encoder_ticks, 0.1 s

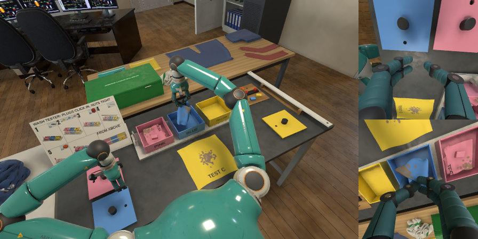R joints 139 58 -82 63 107 -108 -37, 606 -205 217, -1 0 -100, 27 96 0, 0, tips 0 -4 142, 12 5 144, -12 6 145. L joints 139 88 -81 132 -61 91 75, 368 204 131, -1 0 -100, 100 1 -1, 22, tips 0 20 145, 12 -19 146, -12 -19 147. Torso joints 337. Base. Camera -85 67 850, 66 -24 -71, -42 -90 -9
3634,2709,1119,2761,3271,823,1625,0,0,-4,142,12,5,144,-12,6,145,3634,3050,1127,3547,1352,3089,2899,22,0,20,145,12,-19,146,-12,-19,147,337,0,0,2048

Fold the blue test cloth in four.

3637,2724,1122,2819,3287,830,1750,0,0,22,123,12,-18,130,-12,-17,131,3634,3050,1128,3547,1352,3089,2899,22,0,20,145,12,-20,146,-12,-19,147,337,0,0,2048
